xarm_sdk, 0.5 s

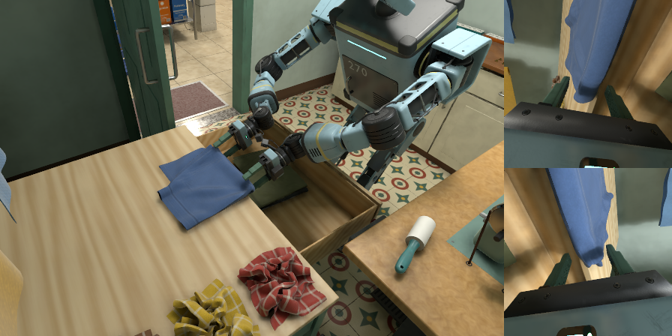R 669 -148 185, 93 0 -38, 38 0 93, 66. L 672 52 189, 93 0 -37, -37 0 -93, 66. Base. Camera 1137 684 974, -44 -59 -68, -82 56 4
right.set_servo_cartesian([668.9, -147.8, 185.0, 112.1, -0.2, 90.2])
right.set_gripper_position(508)
left.set_servo_cartesian([672.4, 51.9, 188.9, -111.8, -0.1, -89.9])
left.set_gripper_position(513)
base.move(0.0, 0.0, 0.0)

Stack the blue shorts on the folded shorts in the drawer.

right.set_servo_cartesian([681.2, -148.4, 181.8, 112.1, -0.2, 90.2])
left.set_servo_cartesian([682.9, 51.4, 185.3, -111.7, -0.1, -90.0])
